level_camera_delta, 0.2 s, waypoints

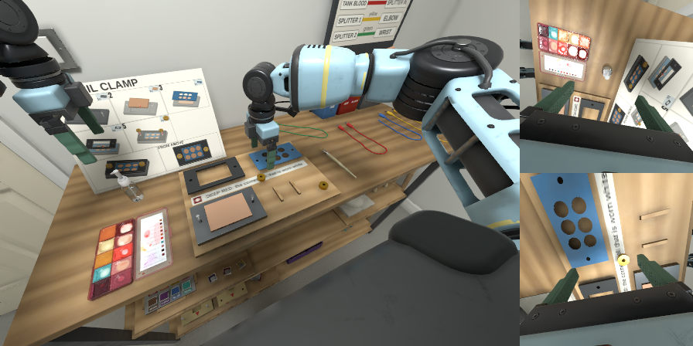R 6 348 417, 1 100 -1, 42 -2 -91, 106. L -367 225 312, 0 100 -1, -44 1 90, 110. Base. Head -24 46. Camera 434, 0 72 69, 100 0 0

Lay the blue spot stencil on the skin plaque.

R522505542500500500500 L500500500500500500500 E500500
